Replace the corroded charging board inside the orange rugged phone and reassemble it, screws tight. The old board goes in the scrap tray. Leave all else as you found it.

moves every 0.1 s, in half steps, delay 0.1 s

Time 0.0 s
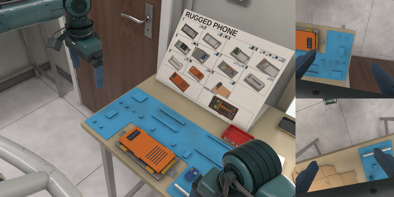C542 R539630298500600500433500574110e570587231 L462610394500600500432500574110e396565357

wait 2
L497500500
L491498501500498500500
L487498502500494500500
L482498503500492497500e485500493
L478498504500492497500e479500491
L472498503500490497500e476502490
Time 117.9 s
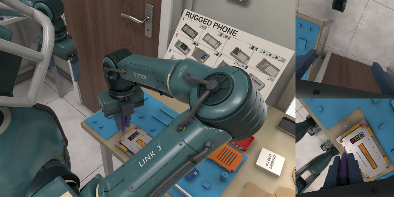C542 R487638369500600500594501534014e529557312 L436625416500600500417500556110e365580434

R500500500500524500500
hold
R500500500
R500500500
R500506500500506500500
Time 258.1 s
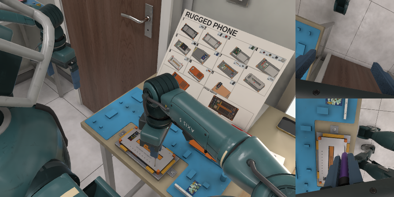C542 R510638347500600500459500409014e546576282 L435630413500600498415501553110e364581434

R500500500498396501500e505514504
R501500502500394500500
R500500500502392499500
R500500500500390500500
R500500500500392500500e505512504
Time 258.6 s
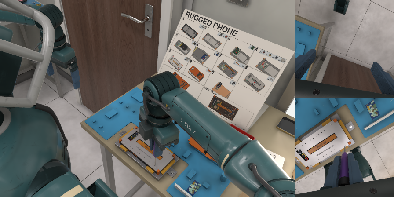C542 R510637348500600500556500417014e548580282 L435630413500600498415501553110e364581434

R500500500500392500500
R500500500500392500500
R500502500500392500500e504514502
R501500502500392500500
R500500500500392500500
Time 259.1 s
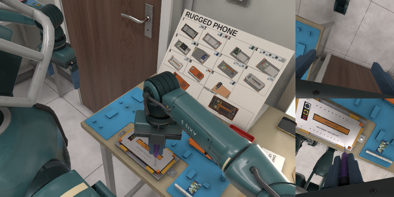C542 R510637348500600499600500501014e549584283 L435631413500600498415501553110e364581434

R500500500500394500500e504512502
R500500500500394500500
R500500500500392500500
R500502500500390500500e502512503
R500500500500390500500
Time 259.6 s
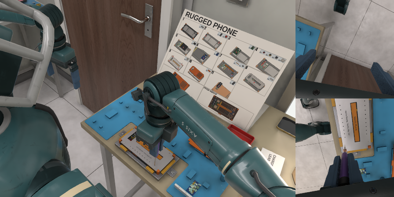C542 R510637348500600500563500578014e550588284 L435630413500600499415501553110e364581434

R500500500500392500500
R500502500500392500500
R500502500500398500500e502512503
R499502498500436500500
R500500500500476500500
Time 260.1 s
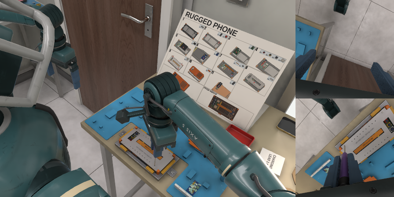C542 R510638348500600500471500596014e551592285 L435630413500600498415501553110e364581434

R500500500
hold
hold
R500506500500496500500
R503512500500492500500
R503514500
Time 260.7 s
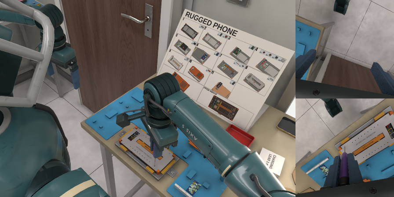C542 R510639348500600500459500591014e551592285 L435630413500600498415501553110e364581434

R500510500500506500500
R500506500499546498500
R500506500500588500500e497490500
R500506500498610501500
R499506498500612500500
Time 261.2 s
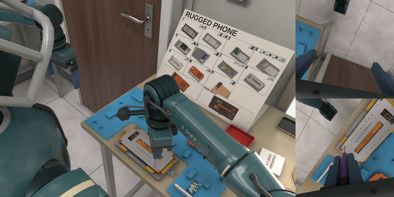C542 R511640348500600500498500600014e551592285 L435630413500600499415501553110e364581434

R499506498500612500500e498488497
R500506500501614502500
R500506500501616502500
R500506500500616500500e496486498
R500506500500614500500
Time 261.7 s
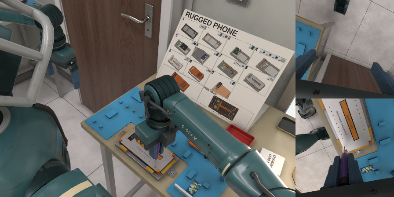C542 R511640348500600500585500553014e550589284 L435630413500600499415501553110e364581434

R500506500500614500500
R500506500500614500500e496484495
R500506500500614500500
R500506500500614500500
R500506500500614500500
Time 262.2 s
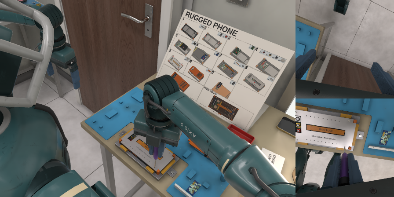C542 R511640348500600500593500464014e549584283 L435630413500600499415501553110e364581434

R500506500501616502500
R500506500501616502500e493484498
R499506498500616500500
R499506498500614500500
R500506500500616500500
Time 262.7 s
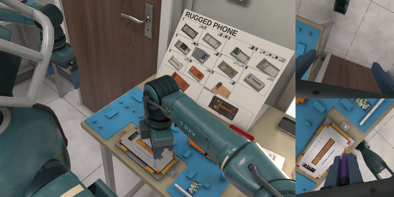C542 R511640348500600500507500400014e548581283 L435630413500600499415501553110e364581434

R500504500501604502500e493484498
R500494500500554500500
R500484500500492500500
R500486500498438501500
R500494500500406500500
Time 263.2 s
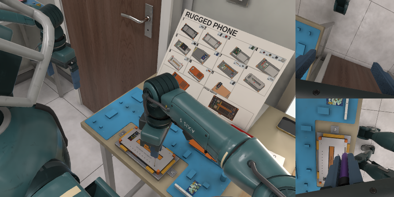C542 R511638348500600500465500406014e547578282 L435630413500600498415501553110e364581434

R500500500500390500500
R500500500500386500500e504514502
R500500500500386500500
R500500500500386500500
R500500500500386500500e505514504
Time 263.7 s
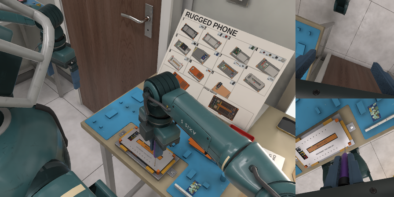C542 R510637348500600500560500420014e548582283 L435630413500600498415501553110e364581434

R500500500500386500500
R500500500500386500500
R500500500500386500500e504514505
R501500502500386500500
R500500500500386500500
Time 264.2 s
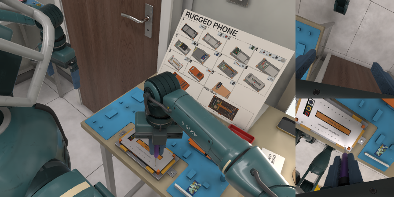C542 R511637348500600500599500511014e550586284 L435630413500600498415501553110e364581434

R500500500500384500500e502512503
R500500500500384500500
R500500500500384500500
R500500500500386500500e502512503
R500500500500386500500
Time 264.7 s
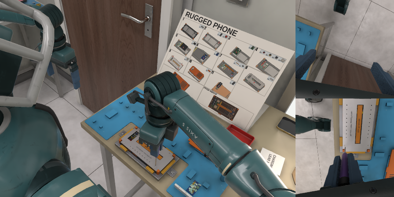C542 R511637348500600500549500587014e551590285 L435630413500600498415501553110e364581434

R500500500500386500500
R500502500500386500500e502514506
R500502500499386498500
R500502500499388498500
R500502500500394500500e501508502
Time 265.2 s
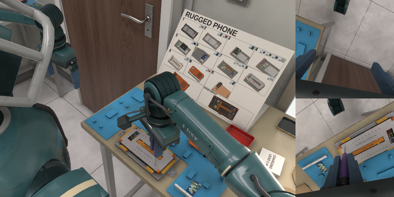C542 R511638348500600499441500581014e551594286 L435630413500600499415501553110e364581434

R500500500500430500500
hold
R500500500500496500500
hold
hold
